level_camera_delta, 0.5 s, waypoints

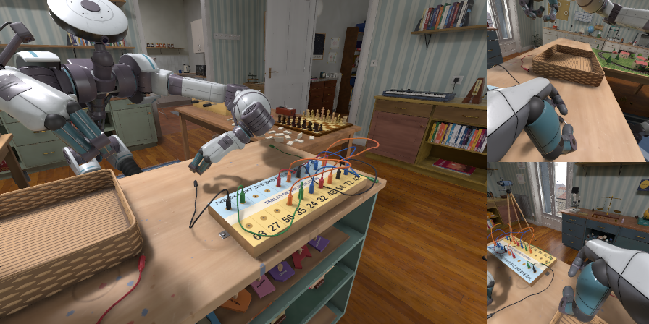R -261 145 369, 28 88 39, 81 0 -59, 11, tips 24 36 133, 26 81 135, 9 54 92. L -152 322 673, -55 76 34, 50 -2 87, 11, tips 24 -36 133, 26 -81 135, 9 -54 93. Camera 372, -1 41 91, 100 2 0

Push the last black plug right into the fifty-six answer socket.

R499501500500500500499t500500500i500500500m500500500 L514500465500517500501t500501500i499500500m500500500
